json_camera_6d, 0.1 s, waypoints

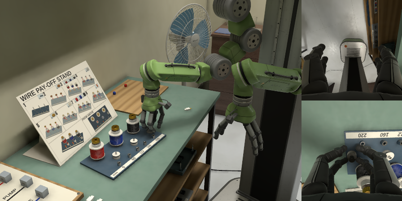R 9 110 1353, 3 89 45, -58 38 -72, 20, tips 18 -18 147, 18 18 146, -18 18 146, -18 -18 146. L 300 141 1093, 3 89 45, -74 -28 61, 126, tips 18 74 147, 18 -74 147, -18 -74 147, -18 74 147. Base. Camera 748, -3 -89 -45
{"right": {"position": [0.009, 0.110, 1.353], "rotation": [0.813, 0.242, -0.529, -0.581, 0.379, -0.720], "gripper": 0.020, "thumb": [0.018, -0.018, 0.147], "index": [0.018, 0.018, 0.146], "middle": [-0.018, 0.018, 0.146], "ring": [-0.018, -0.018, 0.146]}, "left": {"position": [0.300, 0.141, 1.093], "rotation": [-0.671, 0.350, -0.654, -0.741, -0.282, 0.609], "gripper": 0.126, "thumb": [0.018, 0.074, 0.147], "index": [0.018, -0.074, 0.147], "middle": [-0.018, -0.074, 0.147], "ring": [-0.018, 0.074, 0.147]}, "base": [0.000, 0.000, 0.000]}

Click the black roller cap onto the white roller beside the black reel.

{"right": {"position": [0.010, 0.103, 1.350], "rotation": [0.809, 0.235, -0.540, -0.587, 0.379, -0.715], "gripper": 0.020, "thumb": [0.018, -0.018, 0.147], "index": [0.018, 0.018, 0.147], "middle": [-0.018, 0.018, 0.147], "ring": [-0.018, -0.018, 0.147]}, "left": {"position": [0.299, 0.141, 1.093], "rotation": [-0.671, 0.349, -0.654, -0.741, -0.283, 0.609], "gripper": 0.126, "thumb": [0.018, 0.074, 0.147], "index": [0.018, -0.074, 0.147], "middle": [-0.018, -0.074, 0.147], "ring": [-0.018, 0.074, 0.147]}, "base": [0.001, 0.000, 0.000]}
